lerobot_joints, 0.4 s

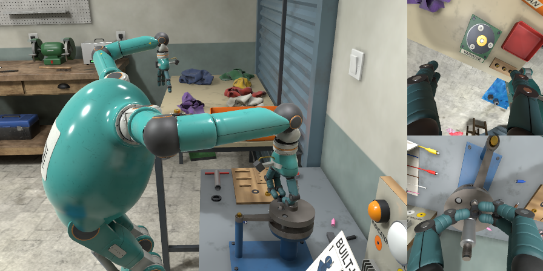R joints 117 125 -94 101 -74 88 93, 351 -568 194, 1 2 -100, 4 100 2, 13, tips 0 -17 129, 12 13 131, -12 13 131. L joints 125 122 -87 109 -72 99 -75, 362 499 253, 1 0 -100, 0 -100 0, 126, tips 0 75 145, 12 -74 147, -12 -74 147. Torso joints 399. Base. Camera -145 -1251 726, 35 86 -38, 92 -39 -2
{"right_j1.pos": 116.7, "right_j2.pos": 125.2, "right_j3.pos": -93.9, "right_j4.pos": 101.3, "right_j5.pos": -74.1, "right_j6.pos": 88.4, "right_j7.pos": 92.7, "right_grip.pos": 10, "right_thumb_x.pos": 0.0, "right_thumb_y.pos": -17.1, "right_thumb_z.pos": 129.4, "right_index_x.pos": 11.5, "right_index_y.pos": 12.8, "right_index_z.pos": 130.8, "right_middle_x.pos": -11.5, "right_middle_y.pos": 12.9, "right_middle_z.pos": 131.0, "left_j1.pos": 124.8, "left_j2.pos": 121.6, "left_j3.pos": -87.3, "left_j4.pos": 108.7, "left_j5.pos": -72.5, "left_j6.pos": 99.5, "left_j7.pos": -75.1, "left_grip.pos": 100, "left_thumb_x.pos": 0.0, "left_thumb_y.pos": 75.1, "left_thumb_z.pos": 145.4, "left_index_x.pos": 11.5, "left_index_y.pos": -74.1, "left_index_z.pos": 146.5, "left_middle_x.pos": -11.5, "left_middle_y.pos": -74.1, "left_middle_z.pos": 146.5, "t1.pos": 398.7, "forward.pos": 0.0, "left.pos": 0.0, "turn_left.pos": 0.0}

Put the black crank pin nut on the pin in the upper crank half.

{"right_j1.pos": 115.7, "right_j2.pos": 125.1, "right_j3.pos": -94.9, "right_j4.pos": 101.7, "right_j5.pos": -74.2, "right_j6.pos": 86.4, "right_j7.pos": 92.6, "right_grip.pos": 0, "right_thumb_x.pos": 0.0, "right_thumb_y.pos": -14.5, "right_thumb_z.pos": 127.9, "right_index_x.pos": 11.5, "right_index_y.pos": 10.2, "right_index_z.pos": 129.4, "right_middle_x.pos": -11.5, "right_middle_y.pos": 9.8, "right_middle_z.pos": 129.6, "left_j1.pos": 124.8, "left_j2.pos": 121.5, "left_j3.pos": -87.3, "left_j4.pos": 108.7, "left_j5.pos": -72.5, "left_j6.pos": 99.5, "left_j7.pos": -75.1, "left_grip.pos": 100, "left_thumb_x.pos": 0.0, "left_thumb_y.pos": 75.2, "left_thumb_z.pos": 145.4, "left_index_x.pos": 11.5, "left_index_y.pos": -74.1, "left_index_z.pos": 146.5, "left_middle_x.pos": -11.5, "left_middle_y.pos": -74.1, "left_middle_z.pos": 146.5, "t1.pos": 398.6, "forward.pos": 0.0, "left.pos": 0.0, "turn_left.pos": 0.0}
